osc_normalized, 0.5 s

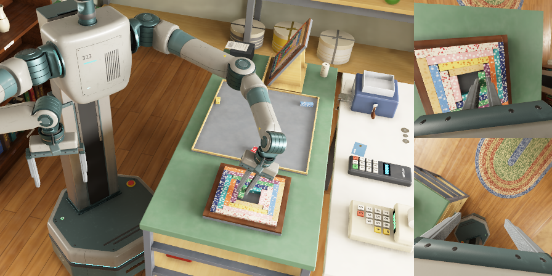R 491 -362 271, -1 0 -100, -47 -88 0, 128. L 717 213 55, -25 -18 -95, -77 -56 31, 18. Base. Camera 1557 -725 1341, -57 51 -64, 64 77 4

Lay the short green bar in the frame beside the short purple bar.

[0.000, 0.000, 0.000, 0.000, 0.000, 0.000, -1.00, 0.005, -0.004, -0.020, 0.000, 0.000, 0.000, 0.99, 0.000, 0.000, 0.000]
